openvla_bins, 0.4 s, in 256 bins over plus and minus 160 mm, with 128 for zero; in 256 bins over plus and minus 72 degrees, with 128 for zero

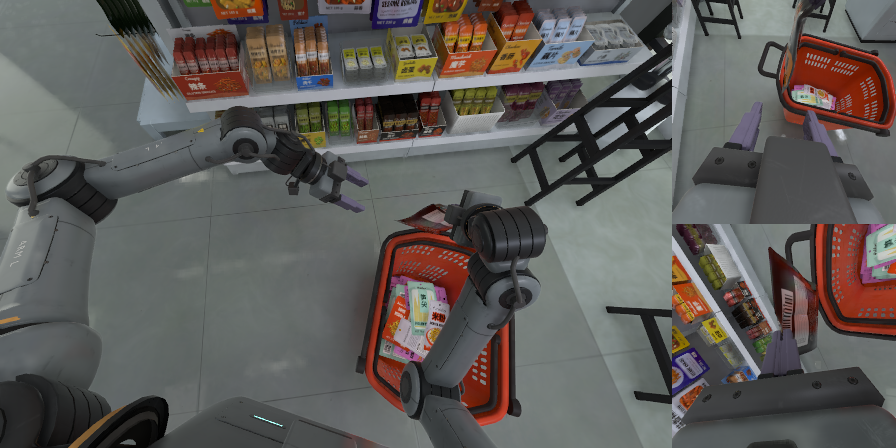R 261 -28 546, 14 -20 97, -20 95 23, 2. L 56 -69 605, 78 34 53, -16 92 -36, 60. Base. Head 16 69. Camera 1141, 0 -36 -93

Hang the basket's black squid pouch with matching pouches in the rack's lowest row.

126 121 127 130 127 128 12 128 128 128 128 128 128 163 128 128 128 128 128
